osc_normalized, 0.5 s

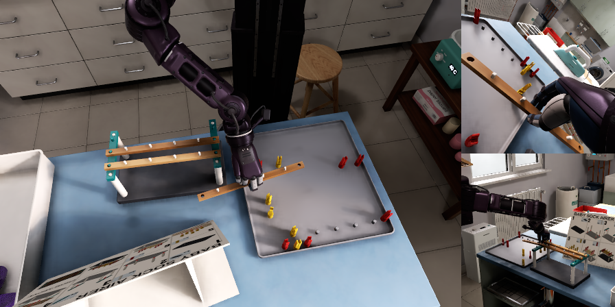R 561 -19 88, 2 0 -100, 92 39 2, 13, tips 12 26 104, 20 51 105, 5 51 105, -8 35 50, -18 34 46. Base. Camera 940 -15 809, -53 -8 -84, -10 99 -3

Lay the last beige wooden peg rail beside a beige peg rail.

[0.002, 0.002, -0.027, 0.000, 0.000, 0.000, 1.00, 0.000, 0.000, 0.000, 0.000, 0.000, 0.000, 0.000, 0.000, 0.000, 0.000, 0.000, 0.000, 0.000, 0.000, 0.000, 0.000, 0.000, 0.000]
